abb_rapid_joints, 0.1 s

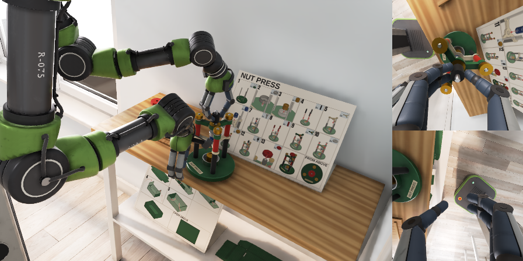R joints -16 -20 111 20 -56 148, 371 -107 129, 0 0 -100, -74 -67 0, 35, tips 0 -26 145, 12 25 146, -12 25 146. L joints -29 13 91 -17 -67 -154, 554 -7 212, 0 0 -100, 100 -8 0, 21, tips 0 21 145, 12 -17 147, -12 -19 146. Torso joints 828. Base. Camera -32 -770 770, 47 69 -55, 85 -52 7
T_ROB_R: MoveAbsJ [-15.7,-20.4,111.2,20.2,-55.6,147.6], vmax, fine, tool0;
T_ROB_R: g_MoveTo 34.7;
T_ROB_R: Set_thumb [0.0,-26.4,144.8];
T_ROB_R: Set_index [11.5,25.5,146.2];
T_ROB_R: Set_middle [-11.5,25.4,146.5];
T_ROB_L: MoveAbsJ [-28.9,12.5,91.0,-16.7,-67.3,-154.0], vmax, fine, tool0;
T_ROB_L: g_MoveTo 21.5;
T_ROB_L: Set_thumb [0.0,21.0,145.2];
T_ROB_L: Set_index [11.5,-16.6,146.6];
T_ROB_L: Set_middle [-11.5,-18.6,146.3];
Set_torso [828.5];
Set_base [0.0,0.0,0.0];

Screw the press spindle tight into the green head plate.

T_ROB_R: MoveAbsJ [-15.7,-20.4,111.2,20.2,-55.7,147.6], vmax, fine, tool0;
T_ROB_R: g_MoveTo 35.0;
T_ROB_R: Set_thumb [0.0,-27.2,144.7];
T_ROB_R: Set_index [11.5,26.1,146.3];
T_ROB_R: Set_middle [-11.5,24.9,146.4];
T_ROB_L: MoveAbsJ [-32.2,16.3,85.7,-34.0,-80.3,-121.9], vmax, fine, tool0;
T_ROB_L: g_MoveTo 21.7;
T_ROB_L: Set_thumb [0.0,20.1,144.8];
T_ROB_L: Set_index [11.5,-16.8,146.4];
T_ROB_L: Set_middle [-11.5,-18.9,146.2];
Set_base [0.1,0.0,0.0];
